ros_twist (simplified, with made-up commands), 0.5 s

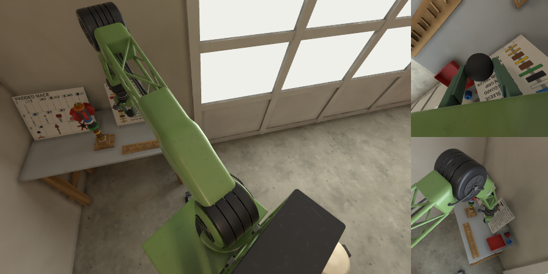R 959 -120 158, 0 0 -100, 81 58 0, 52. Base. Camera -7 143 1066, 43 -42 -80, -70 -71 0

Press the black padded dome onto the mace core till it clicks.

twist: {linear: {x: 0.021, y: 0.091, z: 0.212}, angular: {x: 0.00, y: 0.00, z: 0.00}}
gripper: {position: 0.042}
cmd_vel: {linear: {x: 0.000, y: 0.000}, angular: {z: 0.000}}
